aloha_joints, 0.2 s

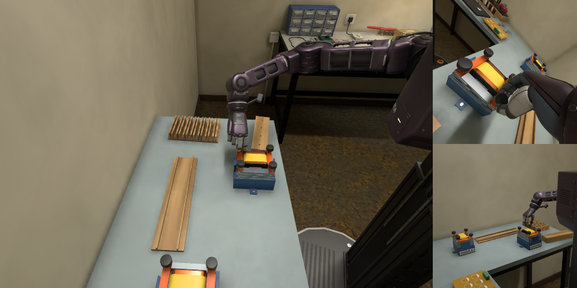R joints 77 15 -92 62 118 -66 -75, 515 43 116, 1 0 -100, -37 93 0, 17, tips 13 25 104, 21 55 105, 5 55 105, -8 34 54, -18 33 49. Torso joints 752. Base. Camera 382 652 662, 25 -71 -66, -94 -34 1
[1.352, 0.259, -1.609, 1.077, 2.057, -1.150, -1.313, 0.21, 0.013, 0.025, 0.104, 0.021, 0.055, 0.105, 0.005, 0.055, 0.105, -0.008, 0.034, 0.054, -0.018, 0.033, 0.049, 0.752, 0.000, 0.000, 0.000]

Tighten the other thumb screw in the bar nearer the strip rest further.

[1.374, 0.317, -1.653, 1.187, 2.039, -1.019, -1.142, 0.02, 0.016, 0.053, 0.091, 0.018, 0.037, 0.099, 0.004, 0.039, 0.098, -0.008, 0.034, 0.052, -0.017, 0.033, 0.047, 0.750, 0.000, 0.000, 0.000]
